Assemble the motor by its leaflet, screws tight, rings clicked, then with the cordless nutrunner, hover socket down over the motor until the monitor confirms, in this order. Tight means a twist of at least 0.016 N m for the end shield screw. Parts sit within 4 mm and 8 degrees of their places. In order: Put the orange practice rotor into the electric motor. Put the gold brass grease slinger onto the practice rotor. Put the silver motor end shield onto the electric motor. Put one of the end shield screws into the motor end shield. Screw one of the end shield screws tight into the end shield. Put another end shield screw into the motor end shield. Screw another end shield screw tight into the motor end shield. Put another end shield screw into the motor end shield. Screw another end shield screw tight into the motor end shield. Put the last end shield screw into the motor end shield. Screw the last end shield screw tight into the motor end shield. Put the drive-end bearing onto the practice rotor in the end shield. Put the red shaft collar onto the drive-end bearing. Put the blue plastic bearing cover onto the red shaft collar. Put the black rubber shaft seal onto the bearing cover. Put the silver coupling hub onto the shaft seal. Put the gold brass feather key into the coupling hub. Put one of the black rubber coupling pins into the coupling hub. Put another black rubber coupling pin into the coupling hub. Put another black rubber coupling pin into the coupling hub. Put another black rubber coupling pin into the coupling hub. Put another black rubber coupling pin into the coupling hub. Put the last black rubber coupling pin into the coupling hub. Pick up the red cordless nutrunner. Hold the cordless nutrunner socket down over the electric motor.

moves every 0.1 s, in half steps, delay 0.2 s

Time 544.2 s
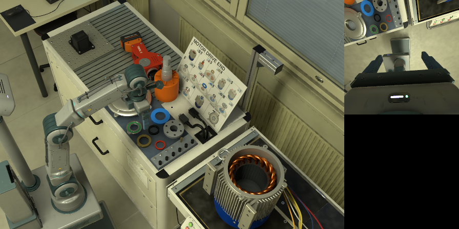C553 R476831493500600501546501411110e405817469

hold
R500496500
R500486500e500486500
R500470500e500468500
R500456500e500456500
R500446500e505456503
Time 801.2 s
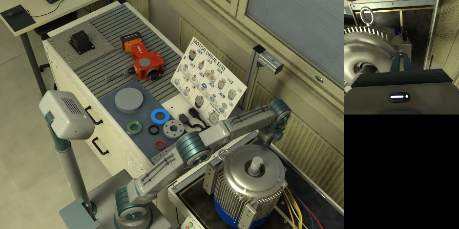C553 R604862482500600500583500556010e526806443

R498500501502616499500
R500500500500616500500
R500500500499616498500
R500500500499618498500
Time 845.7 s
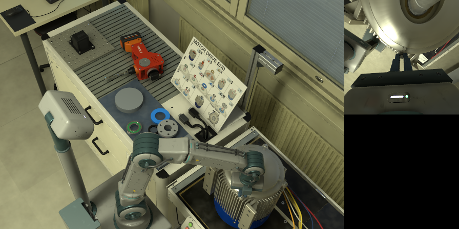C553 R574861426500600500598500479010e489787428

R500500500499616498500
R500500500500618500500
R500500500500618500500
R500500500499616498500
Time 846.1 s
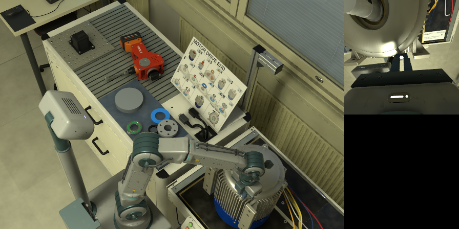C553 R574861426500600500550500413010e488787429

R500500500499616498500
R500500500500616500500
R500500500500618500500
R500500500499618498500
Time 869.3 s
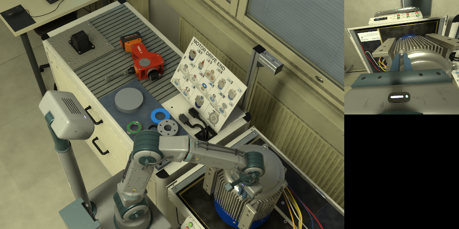C553 R574862426500600500433500574020e489787431

R500500500498384501500
R500500500499384502500
R500500500501382502500
R500500500501382502500
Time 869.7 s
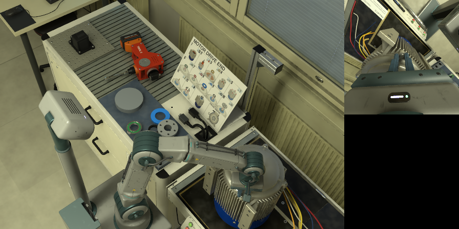C553 R574862426501600500400501500016e488787430

R499500502501384502500
R499502502501384502500
R500500500500384500500
R501500498500382500500
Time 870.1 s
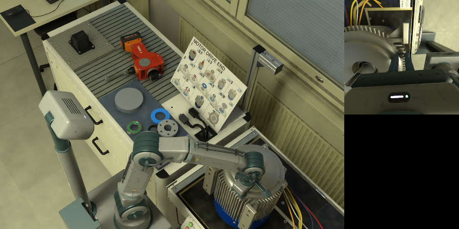C553 R574862426500600500433500426016e489787430

R501500502500382500500
R501500502501384502500
R500502500501384502500
R500500500500384500500
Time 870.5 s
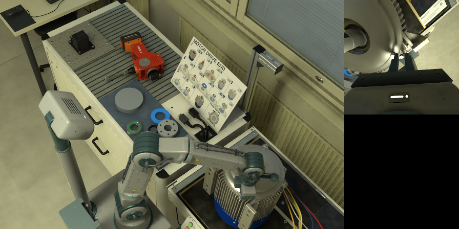C553 R575862426500600500510500401016e489787429

R500500500500384500500
R498500501498384501500
R500500500498382501500
R500500500500382500500
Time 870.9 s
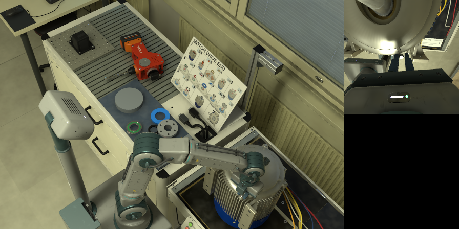C553 R574862426500600501581500441016e489787429

R499500498501384502500
R499500498501384502500
R501500502500384500500
R501500502500398500484
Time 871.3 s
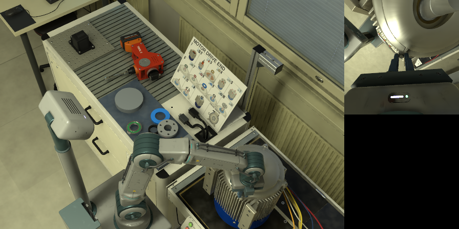C553 R574862426500600500598500520016e489787428

R499502502500476500500
R500502500500560500500
R500502500500606500500
R500500500500618500500
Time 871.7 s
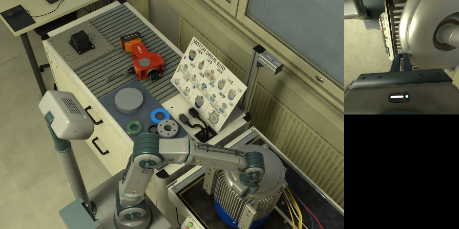C553 R574862426500600500582500558009e489787428

R501500502499620498500
R501500502499618498500
R501500502500616500500
R502500501500616500500
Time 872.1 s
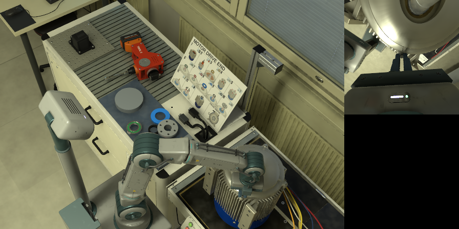C553 R574862426500600500598500479009e489787428

R502500501499618498500
R502500501499618498500
R502500501501616498500
R502500501499616498500
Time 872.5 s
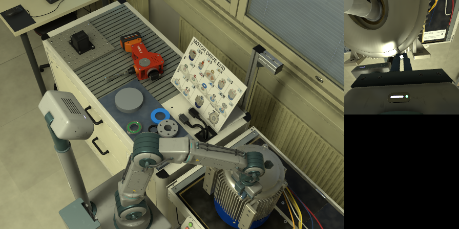C553 R574862426500600500550500413009e489787429

R502500499499616498500
R502500499499618498500
R502500499499618498500
R502500499499616498500
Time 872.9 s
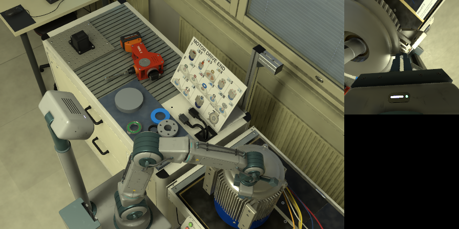C553 R574862426500600500469500405009e489787430

R502500499499616498500
R502500499499616498500
R502500499499618498500
R502500499499618498500
